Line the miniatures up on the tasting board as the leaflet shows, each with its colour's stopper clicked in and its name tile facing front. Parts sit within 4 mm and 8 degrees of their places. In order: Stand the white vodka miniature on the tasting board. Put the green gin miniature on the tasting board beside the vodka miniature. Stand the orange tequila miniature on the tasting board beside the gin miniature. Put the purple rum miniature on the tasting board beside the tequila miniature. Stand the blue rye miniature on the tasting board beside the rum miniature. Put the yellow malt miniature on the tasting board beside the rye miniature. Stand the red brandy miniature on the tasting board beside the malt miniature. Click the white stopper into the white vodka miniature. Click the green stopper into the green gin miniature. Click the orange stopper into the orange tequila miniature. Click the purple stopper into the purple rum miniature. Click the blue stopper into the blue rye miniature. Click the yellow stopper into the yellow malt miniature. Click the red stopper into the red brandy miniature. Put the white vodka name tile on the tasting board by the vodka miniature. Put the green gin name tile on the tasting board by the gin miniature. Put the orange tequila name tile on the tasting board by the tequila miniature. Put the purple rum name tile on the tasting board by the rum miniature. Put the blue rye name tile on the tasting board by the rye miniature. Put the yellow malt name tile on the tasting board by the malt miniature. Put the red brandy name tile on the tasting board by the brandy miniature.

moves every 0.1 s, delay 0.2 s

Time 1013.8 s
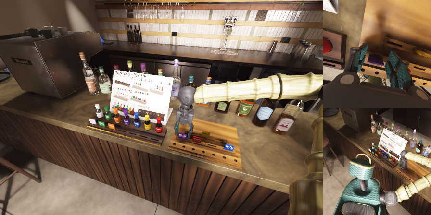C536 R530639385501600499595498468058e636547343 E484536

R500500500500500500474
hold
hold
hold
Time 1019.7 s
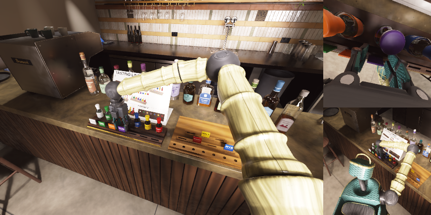C536 R443638397502600499595498468054e555543374 E484536

R511470494
R522466489
R535475484
R546490480500500500500
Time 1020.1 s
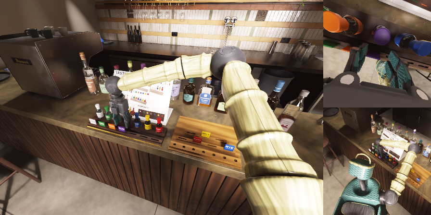C536 R448628395501600499595499468058e561537372 E484536

R551499480
R552500481
R552501482
R552501483
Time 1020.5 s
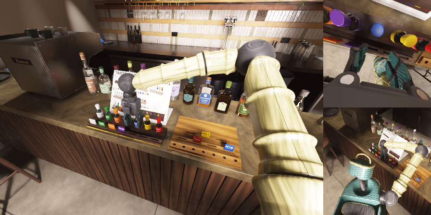C536 R469625387501600500595499468058e582533367 E484536

R553501485
R554502487
R554502488e554511478
R554501489e554512475
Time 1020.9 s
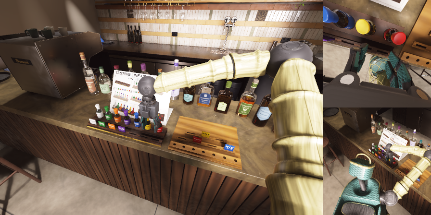C536 R491625381501600500595499468058e605534359 E484536

R555501491
R555501492
R555501491
R555501491
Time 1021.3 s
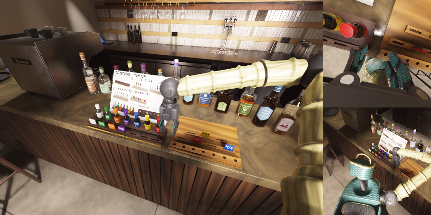C536 R514626377500600500595499468058e627539347 E484536

R555501491
R555501492
R554502492
R555502492
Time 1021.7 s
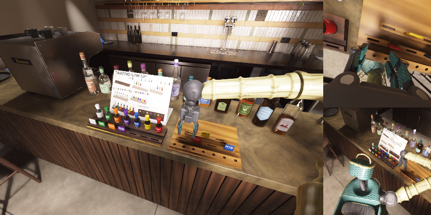C536 R541626373500600499595500468058e648547330 E484536

R555501491500500499500
R555501491
R554501491
R552501492
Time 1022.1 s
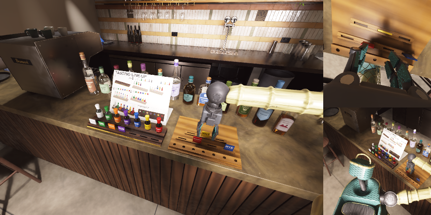C536 R564626370500600500595500468058e665561310 E484536

R547501492
R541502494
R530506495
R519509497
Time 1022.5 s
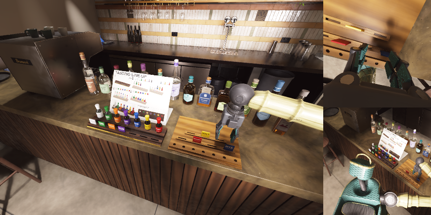C536 R581627367500600500595500468058e675578291 E484536

R509510499
R503508500
R500504500
hold
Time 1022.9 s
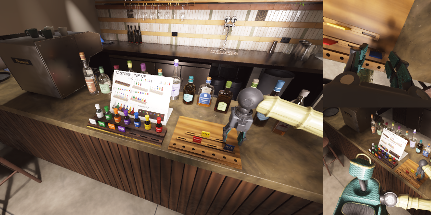C536 R587631366501600499595499468058e676582286 E484536

R499500499
hold
hold
hold
hold
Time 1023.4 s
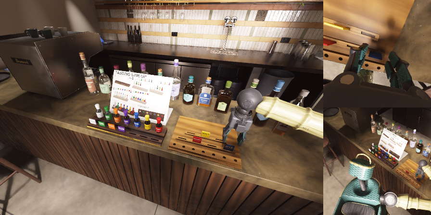C536 R587631366501600499595499468058e676582287 E484536

R498500500
hold
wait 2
R500505499
R500511499
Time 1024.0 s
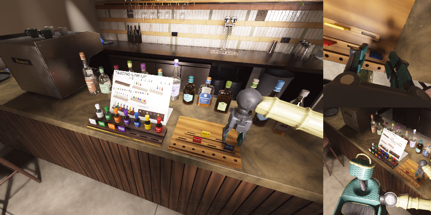C536 R586631366501600499595499468058e676582287 E484536

R500515500
R499516500
R499513500
R499508499
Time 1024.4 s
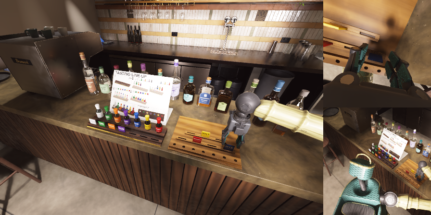C536 R587637366501600499595499468058e676582287 E484536

R500503499
hold
hold
R499499500500500500474
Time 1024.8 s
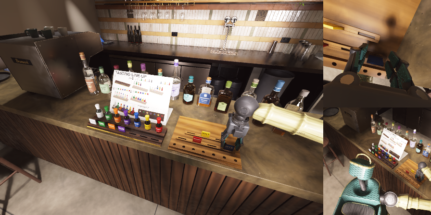C536 R587639366501600499595499468058e676583286 E484536

hold
hold
hold
hold
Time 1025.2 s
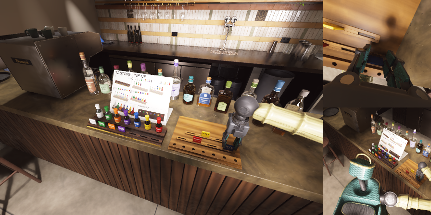C536 R587639366501600499595499468043e676583286 E484536

hold
R499491500
R495483500
R478483502
R459488505
R447493507
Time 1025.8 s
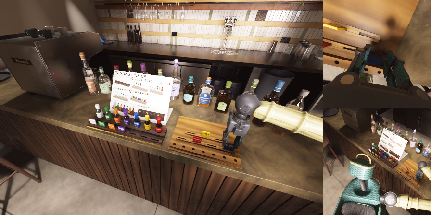C536 R585635366501600499595499468043e675579290 E484536

R443496507e475461551
R442496506
R443498507
R444498508
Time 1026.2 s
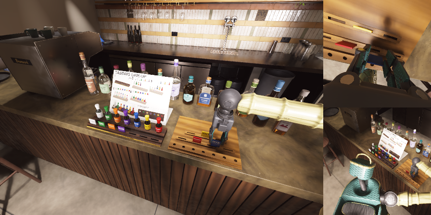C536 R563632369502600499595498468043e664562312 E484536

R444498507
R443497506
R443497507e456478542
R444497507e454482539
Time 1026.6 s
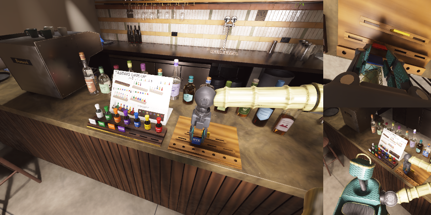C536 R539632372502600499595498468043e646547333 E484536

R444498507e452484537
R444498507
R443498507
R444498508
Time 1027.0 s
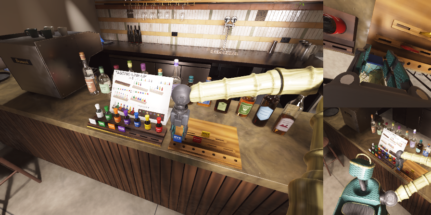C536 R516631375502600499595498468043e624540349 E484536

R445497510
R445497514
R446498516
R447498519501500501500e451501519
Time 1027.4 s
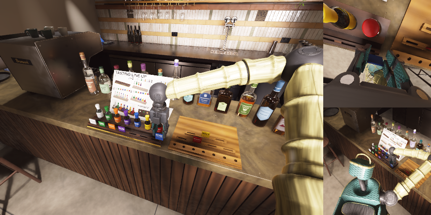C536 R489630380502600499595498468043e601535361 E484536

R450498521
R455498521
R462499518
R472504513
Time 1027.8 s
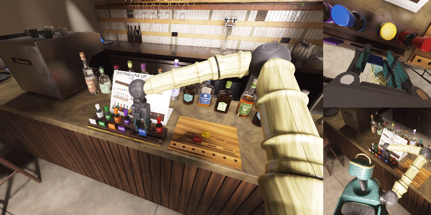C536 R470630387502600499595498468043e581535368 E484536

R482508509
R492510505
R498509502
hold
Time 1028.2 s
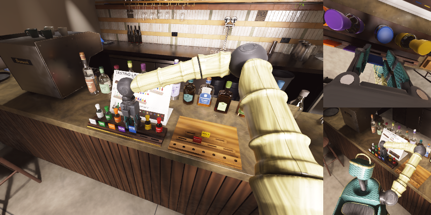C536 R460632392501600500595499468043e572537371 E484536

hold
hold
R500501500
R500503500
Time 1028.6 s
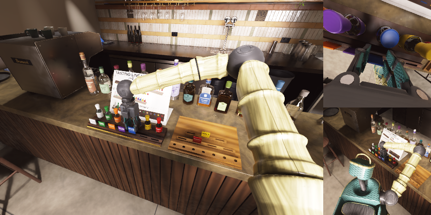C536 R459634392501600500595499468043e572538371 E484536

R500505500
R500505500
R500505500
R500505500
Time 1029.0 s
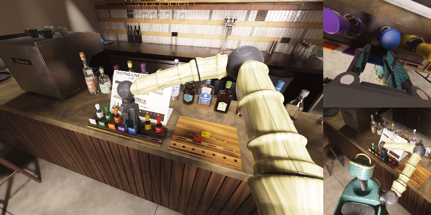C536 R460635392501600500595499468043e571539371 E484536

R500506500
R500505500
R500504499
hold
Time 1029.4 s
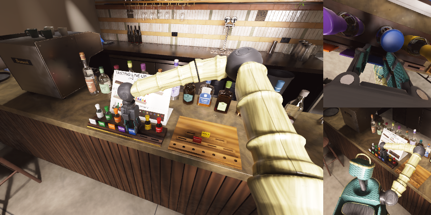C536 R460638392501600500595499468043e571540372 E484536

hold
hold
R499499500500500500511
hold
R500500500
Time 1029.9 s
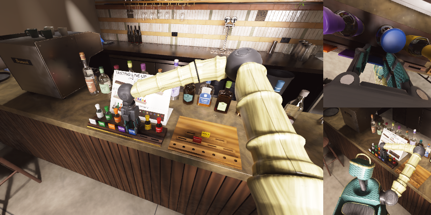C536 R459638392501600500595499468043e571540372 E484536

hold
hold
hold
R499491499
R501481499500500500504
